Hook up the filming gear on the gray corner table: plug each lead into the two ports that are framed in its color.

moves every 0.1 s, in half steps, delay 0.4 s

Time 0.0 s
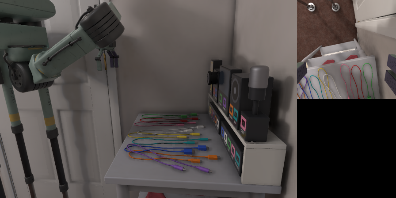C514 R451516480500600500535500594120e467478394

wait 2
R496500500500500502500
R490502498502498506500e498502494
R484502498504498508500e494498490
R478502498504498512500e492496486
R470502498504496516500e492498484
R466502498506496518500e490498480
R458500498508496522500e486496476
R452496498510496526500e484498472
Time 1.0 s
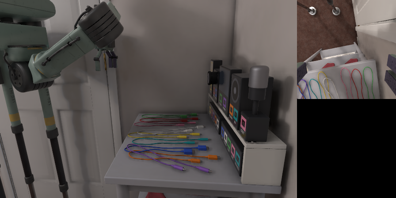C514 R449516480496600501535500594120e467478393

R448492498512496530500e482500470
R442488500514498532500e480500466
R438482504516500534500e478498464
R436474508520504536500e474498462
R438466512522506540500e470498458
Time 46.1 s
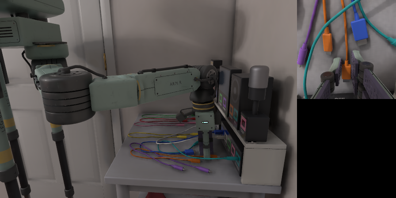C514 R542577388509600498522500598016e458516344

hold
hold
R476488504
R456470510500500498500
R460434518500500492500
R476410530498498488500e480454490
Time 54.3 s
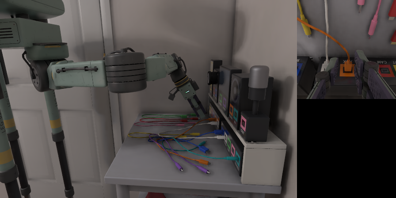C514 R551563445549587494514499599027e484507367

R479506386510540520500e446512452
R481506386510540520500e446510456
R481506386512540518500e446512460
R481506388512538516500e444512462
R481506384514536514500e442514464
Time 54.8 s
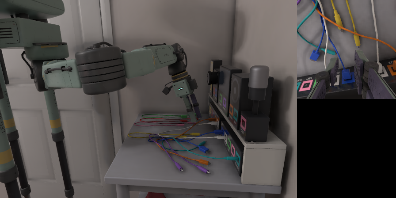C514 R540559420529595486546499589027e472505354

R481504386512532512500e444514468
R483504410508524510500e458508478
R490504438506516506500
R496502468
hold
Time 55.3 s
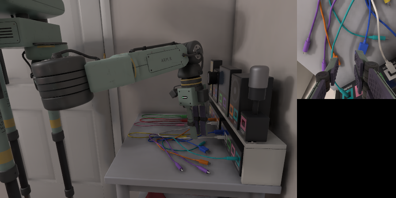C514 R535561389509599491575499567027e455509342

hold
hold
hold
R500498500
R500496500
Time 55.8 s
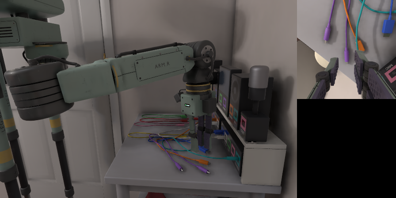C514 R532561374504600496582499557027e449511339

R500496500
hold
hold
R484498506500506500507
R464498512500514500500
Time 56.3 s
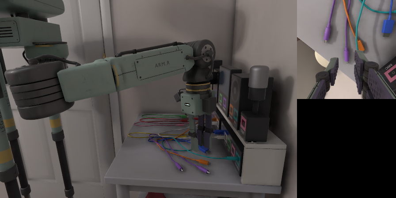C514 R532561374504600495582500557027e449511339

R448498514500524502500
R442500518502532502500e466494488
R450500516502530502500e472496490
R462500512500520502500e478500492
R480500508500510500500
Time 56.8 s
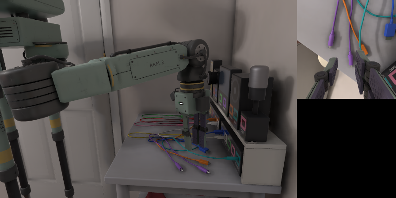C514 R527560376503600495586500551034e446511338

hold
hold
hold
R496536504502502500487
R494572506
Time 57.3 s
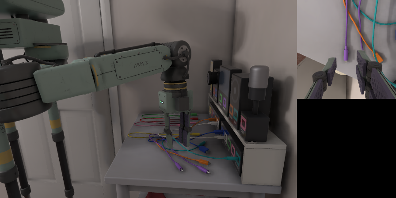C514 R517561379502600495594500534034e439510335

R496580504
R500562502500502500500e498524500
R500538500e498512500
R500518500500500500500
hold
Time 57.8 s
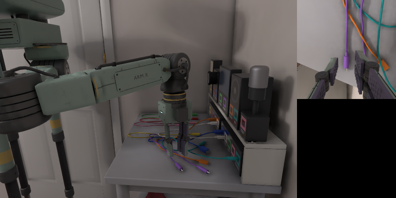C514 R516570380502600496595500533025e439515335

R500502500
R500502500
hold
R500502500500500500479
hold
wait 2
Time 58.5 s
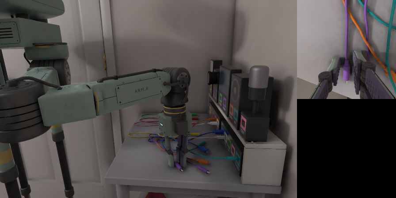C514 R516578380502600496595500532021e439519335

hold
hold
hold
hold
hold
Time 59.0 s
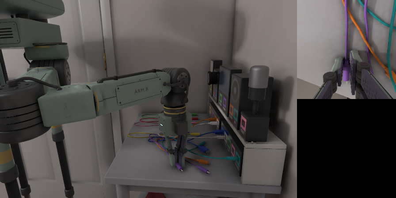C514 R516578380502600496595500532010e438519335

hold
R502472504500498500500
R504442512498496500500
R512422536494486498500
R522422562490474496500e558446522
R532442582488468494500e576450534
